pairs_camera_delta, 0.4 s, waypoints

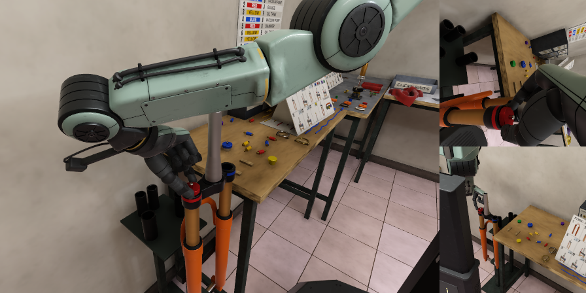R -67 81 510, 47 79 40, 7 -48 87, 18, tips 17 31 148, 20 81 150, 8 54 76, -14 52 68. Base. Camera 622, 3 -88 -48

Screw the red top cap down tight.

position x=+1 y=+1 z=-1 rotation rx=-0.2 ry=+0.2 rz=+0.0 grip=-16 thumb thumb_x=+6 thumb_y=+15 thumb_z=-4 index index_x=+3 index_y=-16 index_z=-4 middle middle_x=+0 middle_y=+0 middle_z=+0 ring ring_x=+0 ring_y=+0 ring_z=+0
